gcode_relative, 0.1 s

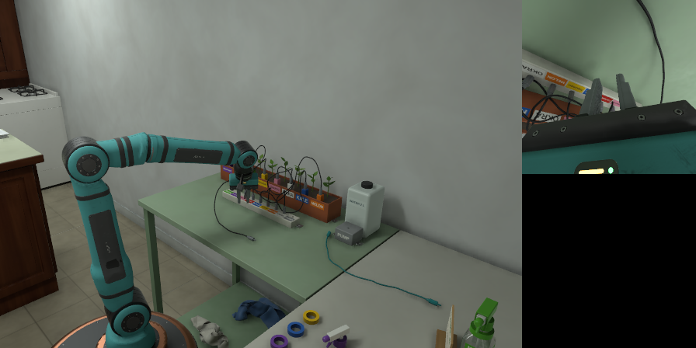R 574 -3 99, 15 23 -96, -85 52 -1, 24. Base. Camera -296 -1232 816, 57 73 -37, 79 -61 1

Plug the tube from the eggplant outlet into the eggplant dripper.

G91 G1 X-6.9 Y-16.5 Z1.1 A-4.5 B2.3 C2.2 S24.3
